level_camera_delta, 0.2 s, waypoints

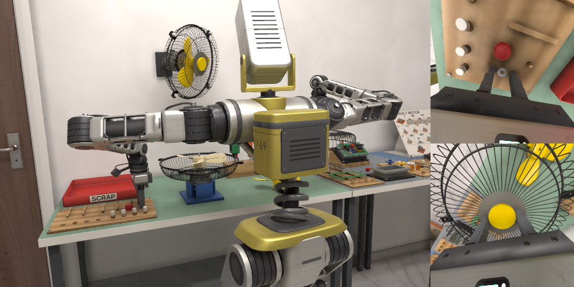R 444 170 1307, 0 100 0, -95 0 32, 54. L -291 387 1076, 0 100 0, -37 0 93, 32. Base. Camera 407, -1 16 99, 100 4 0

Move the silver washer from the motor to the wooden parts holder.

R500499500500500500490 L500496500500500500499 B500500500
